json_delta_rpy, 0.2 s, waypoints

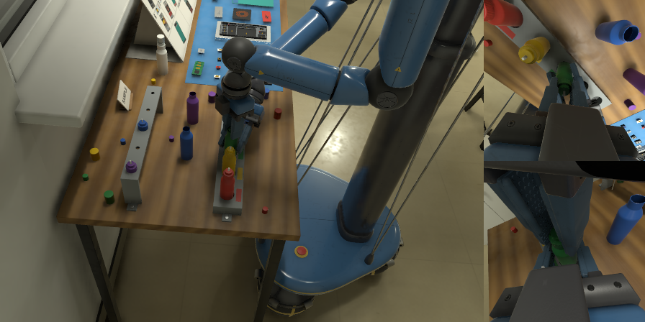R 362 152 63, 30 81 -50, 94 -35 0, 40. L 362 148 114, 0 1 -100, 60 -80 0, 24. Base. Camera 367 957 891, -3 -67 -74, -100 -4 8

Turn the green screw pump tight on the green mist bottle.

{"right": {"position": {"x": 0.6, "y": -0.2, "z": -0.2}, "rotation": {"roll": 0.0, "pitch": 0.0, "yaw": 0.2}, "grip": 0.05}, "left": {"position": {"x": -0.1, "y": 0.2, "z": -4.2}, "rotation": {"roll": -0.3, "pitch": 0.0, "yaw": -26.6}, "grip": 0.00}}
